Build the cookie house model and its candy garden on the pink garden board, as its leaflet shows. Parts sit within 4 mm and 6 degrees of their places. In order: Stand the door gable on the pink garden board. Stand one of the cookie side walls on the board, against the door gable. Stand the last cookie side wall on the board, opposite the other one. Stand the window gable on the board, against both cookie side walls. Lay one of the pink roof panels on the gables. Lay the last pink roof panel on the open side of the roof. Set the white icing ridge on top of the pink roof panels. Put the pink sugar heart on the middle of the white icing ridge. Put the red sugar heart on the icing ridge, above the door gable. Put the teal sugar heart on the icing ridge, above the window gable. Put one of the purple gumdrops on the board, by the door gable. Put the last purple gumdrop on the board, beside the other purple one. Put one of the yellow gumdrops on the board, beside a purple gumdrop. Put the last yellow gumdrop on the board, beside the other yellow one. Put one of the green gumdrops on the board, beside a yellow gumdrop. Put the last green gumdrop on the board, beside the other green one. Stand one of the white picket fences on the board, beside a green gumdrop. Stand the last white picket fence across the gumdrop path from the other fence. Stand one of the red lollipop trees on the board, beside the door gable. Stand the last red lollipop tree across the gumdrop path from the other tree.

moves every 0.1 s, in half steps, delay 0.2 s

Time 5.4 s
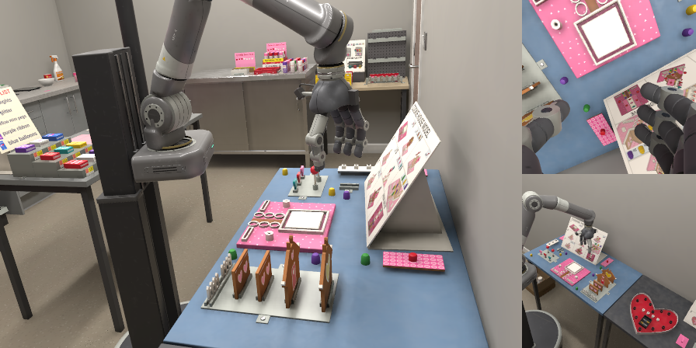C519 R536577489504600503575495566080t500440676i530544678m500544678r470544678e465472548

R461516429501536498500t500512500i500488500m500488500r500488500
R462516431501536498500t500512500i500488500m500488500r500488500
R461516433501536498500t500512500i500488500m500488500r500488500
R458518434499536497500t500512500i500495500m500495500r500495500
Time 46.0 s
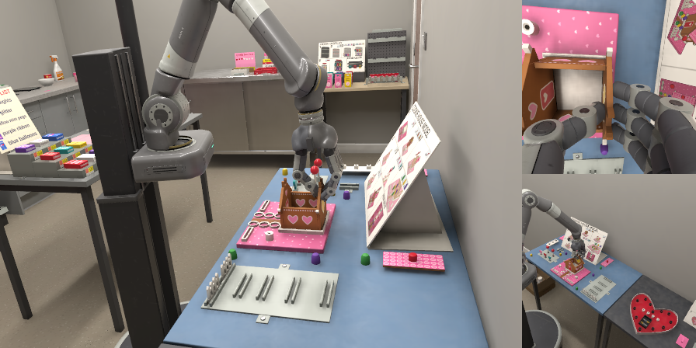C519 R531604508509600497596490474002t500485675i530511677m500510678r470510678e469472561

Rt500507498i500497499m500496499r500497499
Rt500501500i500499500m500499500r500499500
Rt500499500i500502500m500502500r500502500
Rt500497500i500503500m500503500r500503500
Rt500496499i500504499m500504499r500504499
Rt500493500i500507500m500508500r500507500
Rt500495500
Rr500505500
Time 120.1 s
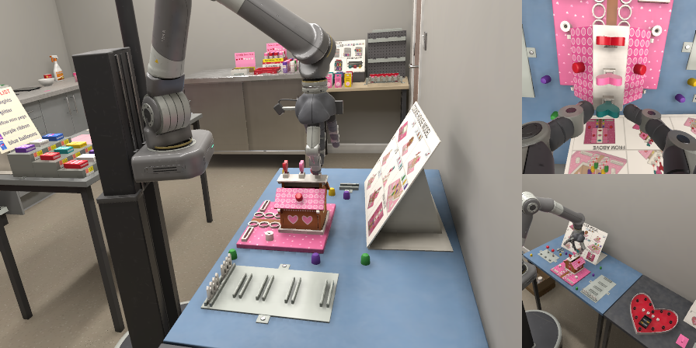C519 R529586509500600499527501596037t500468676i530625657m500529678r470623658e452467544

R500474500t500508498i500498502m500488497r500498502
R499464497500502500500t500502500i500499500m500499500r500501500
R497470492501508498500t500510497i500498502m500486496r500497503
R498480481502514496500t500500501i500501499m500503502r500501499
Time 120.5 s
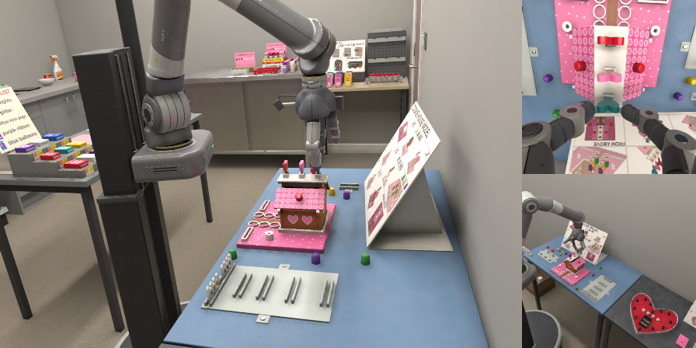C519 R529581508500600499528501596027t500472675i530624658m500522677r470624658e450466545

R499486469502524492500t500504499i500502498m500494499r500499501
R498492462501530489500t500498501i500503497m500506502r500502498
R496502456501534489500t500498501i500504497
R496512452501534489500
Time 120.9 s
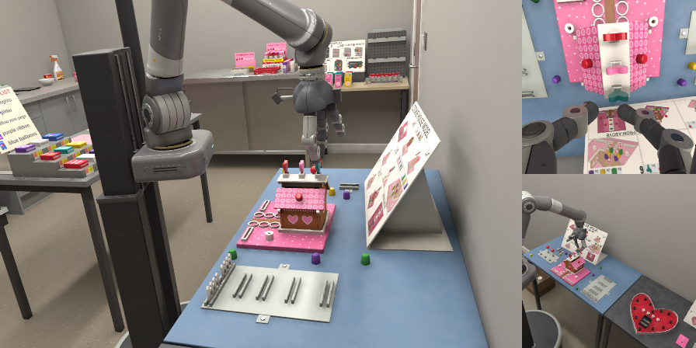C519 R529578501506600499547498588023t500475675i530621660m500521677r470624658e448466546

R496524447499534488500i500503497
R495536445497536488500i500501499
R493550444497534488500
R491562445494534489500
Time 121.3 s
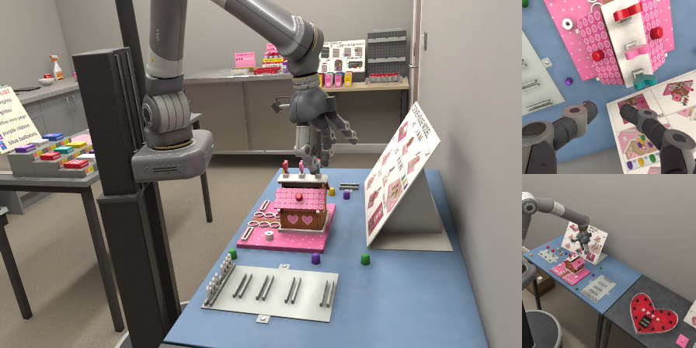C519 R528583491513599496566494575028t500473676i530625657m500524678r470624657e448467542

R486568449494534489500
R484574455494534489500
R481580460493534488500
R479584464492534489500
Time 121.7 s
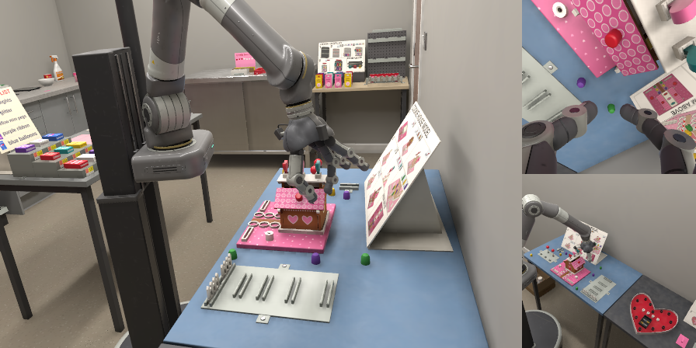C519 R525600478520597488585489552028t500473676i530625657m500524678r470624657e452470536

R478582467491532491500
R482574472491526491500
R488558479494518495500
R493536488495510497500
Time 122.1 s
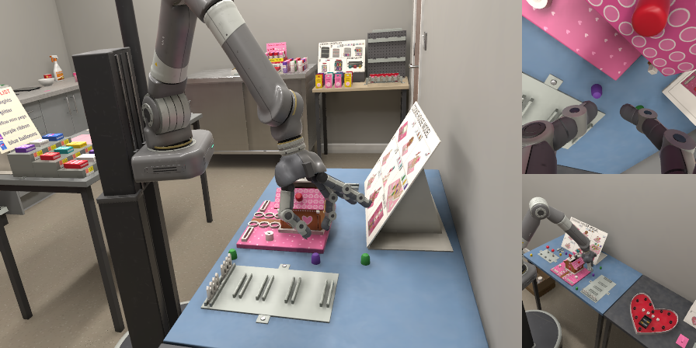C519 R521617470522595478594486532028t500473676i530625657m500524678r470624657e459475530

R497516496496504498500
hold
R500500500500500500500
hold
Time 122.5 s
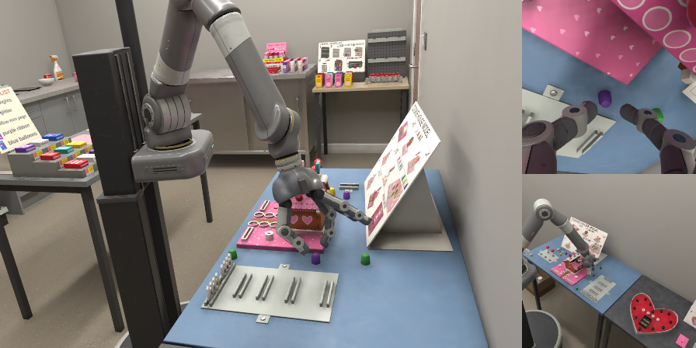C519 R521620469522595476595485529028t500473676i530625657m500524678r470624657e462477528

R500500500
R500504500
R500516496
R502526492
R503526493
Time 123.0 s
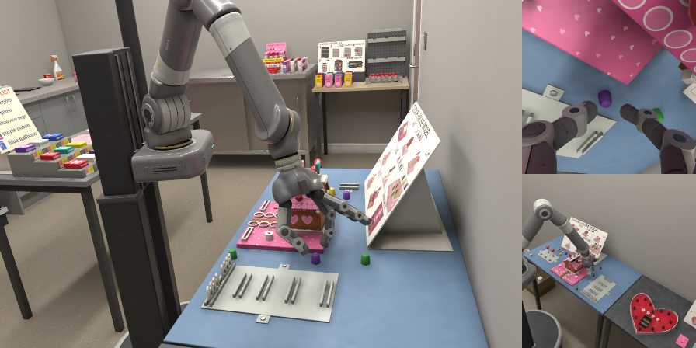C519 R521622469522595476594485529028t500473676i530625657m500524678r470624657e463478527

R503520495
hold
hold
Rt500502500m500498500
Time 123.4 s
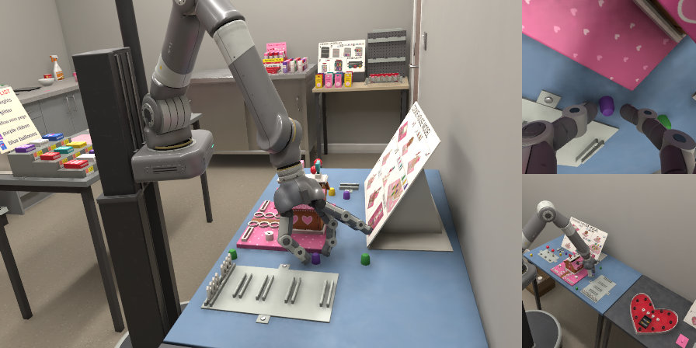C519 R521626467522595476595485529027t500474676i530625657m500524678r470624657e465481525

Rt500504500m500495500
R500502500
Rt500504500m500495500
Rt500504500m500495500
Rt500504500m500495500
